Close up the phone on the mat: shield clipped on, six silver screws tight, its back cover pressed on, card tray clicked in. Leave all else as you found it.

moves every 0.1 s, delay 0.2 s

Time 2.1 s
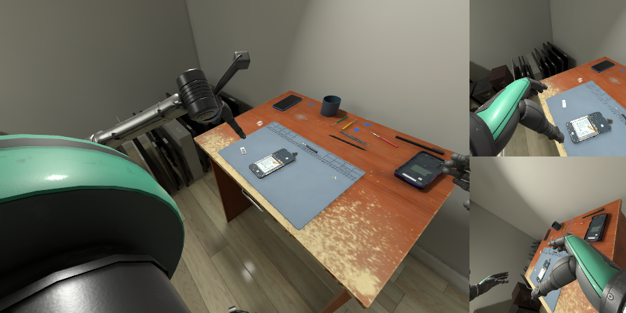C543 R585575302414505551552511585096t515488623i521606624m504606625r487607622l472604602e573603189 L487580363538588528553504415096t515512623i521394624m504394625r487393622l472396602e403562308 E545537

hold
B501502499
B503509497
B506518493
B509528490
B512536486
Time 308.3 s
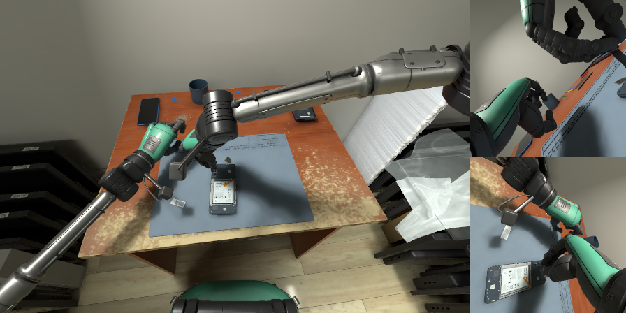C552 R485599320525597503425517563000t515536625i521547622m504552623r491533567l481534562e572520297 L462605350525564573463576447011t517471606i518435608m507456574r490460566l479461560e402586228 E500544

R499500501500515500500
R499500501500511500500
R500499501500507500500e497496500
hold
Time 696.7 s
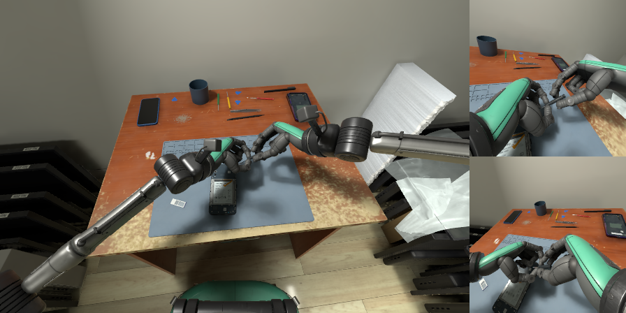C552 R516595327432572489491507599018t519524625i521556625m504557625r491533567l481534562e619533263 L513604325580560499499500400000t518462606i519443607m507456565r490460558l479460553e411589245 E500544

hold
Lr500498499
hold
hold
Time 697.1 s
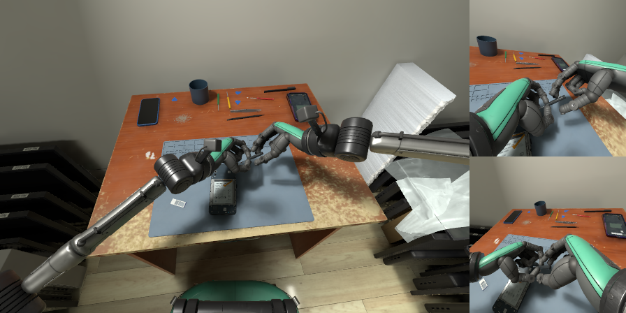C552 R516595327432572489491507599028t515515625i521557626m504557625r491533567l481534562e619533263 L513604325580560499499500400000t517461606i519443607m507455563r490458556l478459551e411589245 E500544

R503497500
R506494500t500500499
R510490499
R513488498499500500500
R514487499497498500500t500501500
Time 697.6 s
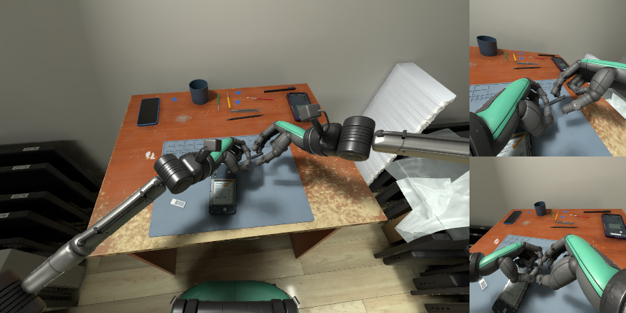C552 R518594327432572489492507599028t515515625i521557626m504557625r491533567l481534562e620532262 L513604325580560499499500400000t517461606i519443607m507455563r490457556l478459551e411589245 E500544

R513489500495495501500
R510492501494494501500
R507495501494495501500e500490501
R504497500
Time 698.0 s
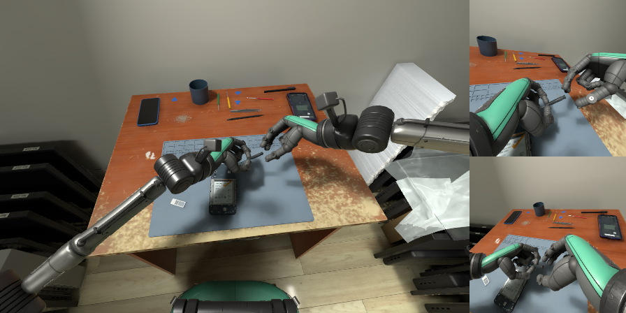C552 R523589326432571483487511599027t515516625i521557626m504557625r491533567l481534562e622527259 L513604325580560499499500400000t517461606i519443607m507455563r490457556l478459551e411589245 E500544

hold
hold
hold
hold
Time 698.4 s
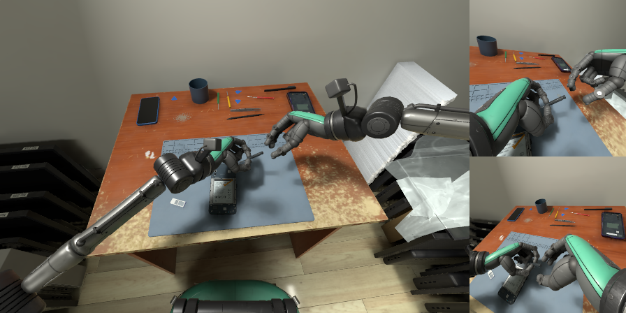C553 R522594327432570477483516597027t515516625i521557626m504557625r491533567l481534562e620531261 L511609326580560500500500400000t517461606i519443607m507455563r490457556l478459551e410595245 E500544

Ri500494498m500495498
hold
Ri500494498m500495498
Rm500497499
Rm500498499
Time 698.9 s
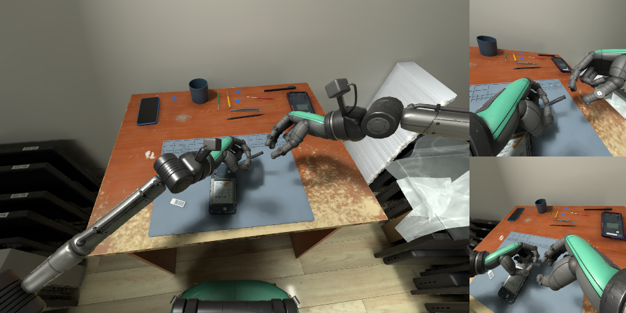C553 R524588326432570478484516598022t515516625i521551624m504552623r491533567l481534562e622525259 L513603325580560499499500400000t517461606i519443607m507455563r490457556l478459551e411588245 E500544

hold
hold
Rt500499500
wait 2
R498502500
R495504501
R492507501
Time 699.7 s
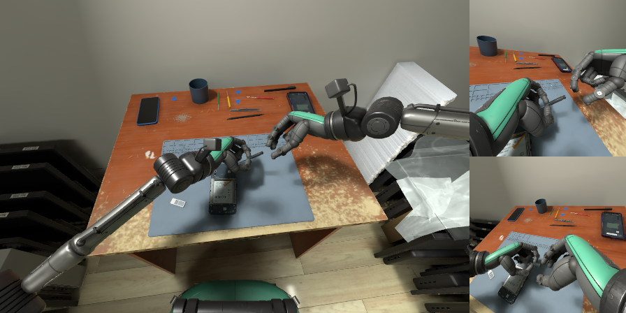C553 R524588326432570478484516598021t515515625i521550623m504550622r491533567l481534562e621525259 L513603325580560499499500400000t517461606i519443607m507455563r490457556l478459551e411588245 E500544

R490508501
R490510501
R490510500
R491508499
